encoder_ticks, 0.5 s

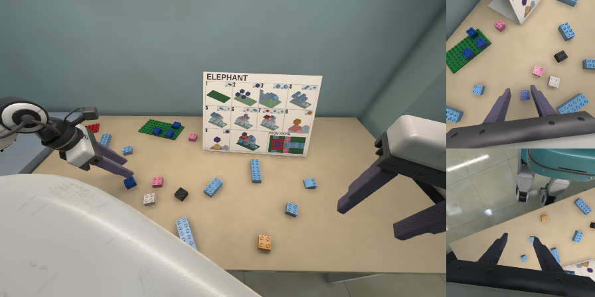R joints 107 37 -83 118 -69 99 -97, 349 -120 233, 0 0 -100, 0 100 0, 70. L joints 111 131 -108 130 -95 79 -22, 255 475 78, 32 -12 -94, -36 -93 -1, 54. Torso joints 294. Base. Head 30 47. Camera 139 40 503, 60 34 -73, 50 -87 0
3270,2468,1109,3387,1262,3173,949,70,3316,3544,824,3527,972,2949,1803,54,294,0,0,2048,2390,2578

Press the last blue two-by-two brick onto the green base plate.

3269,2468,1109,3388,1261,3172,950,70,3306,3588,818,3540,975,2949,1749,54,294,0,0,2048,2389,2578
